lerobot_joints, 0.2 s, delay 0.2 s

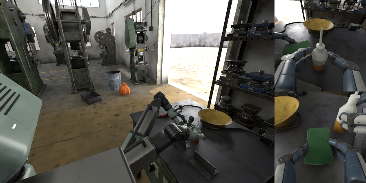R joints 55 115 169 -51 -107 161, 205 -711 24, -61 -42 -67, -56 83 0, 47, tips 0 -34 145, 12 29 146, -12 30 147. L joints -90 110 270 -17 -49 108, 102 -690 64, 22 -86 -45, -97 -24 0, 36, tips 0 26 145, 12 -26 146, -12 -28 146. Torso joints 130. Camera -293 -175 540, 85 -36 -37, -40 -92 -3
{"right_j1.pos": 55.1, "right_j2.pos": 115.0, "right_j3.pos": 169.2, "right_j4.pos": -51.0, "right_j5.pos": -107.0, "right_j6.pos": 161.5, "right_grip.pos": 37, "right_thumb_x.pos": 0.0, "right_thumb_y.pos": -33.9, "right_thumb_z.pos": 145.4, "right_index_x.pos": 11.5, "right_index_y.pos": 29.2, "right_index_z.pos": 146.4, "right_middle_x.pos": -11.5, "right_middle_y.pos": 30.4, "right_middle_z.pos": 146.6, "left_j1.pos": -90.0, "left_j2.pos": 110.0, "left_j3.pos": 269.7, "left_j4.pos": -16.7, "left_j5.pos": -48.9, "left_j6.pos": 107.8, "left_grip.pos": 29, "left_thumb_x.pos": 0.0, "left_thumb_y.pos": 26.1, "left_thumb_z.pos": 145.5, "left_index_x.pos": 11.5, "left_index_y.pos": -26.3, "left_index_z.pos": 146.2, "left_middle_x.pos": -11.5, "left_middle_y.pos": -27.8, "left_middle_z.pos": 146.5, "t1.pos": 130.0}

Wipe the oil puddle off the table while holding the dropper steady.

{"right_j1.pos": 51.8, "right_j2.pos": 115.7, "right_j3.pos": 152.9, "right_j4.pos": -51.9, "right_j5.pos": -109.9, "right_j6.pos": 162.8, "right_grip.pos": 25, "right_thumb_x.pos": 0.0, "right_thumb_y.pos": -29.2, "right_thumb_z.pos": 144.6, "right_index_x.pos": 11.5, "right_index_y.pos": 26.8, "right_index_z.pos": 146.2, "right_middle_x.pos": -11.5, "right_middle_y.pos": 27.5, "right_middle_z.pos": 145.8, "left_j1.pos": -90.0, "left_j2.pos": 110.0, "left_j3.pos": 269.8, "left_j4.pos": -16.7, "left_j5.pos": -48.9, "left_j6.pos": 107.8, "left_grip.pos": 17, "left_thumb_x.pos": 0.0, "left_thumb_y.pos": 16.2, "left_thumb_z.pos": 142.9, "left_index_x.pos": 11.5, "left_index_y.pos": -19.9, "left_index_z.pos": 144.6, "left_middle_x.pos": -11.5, "left_middle_y.pos": -20.2, "left_middle_z.pos": 144.7, "t1.pos": 129.9}
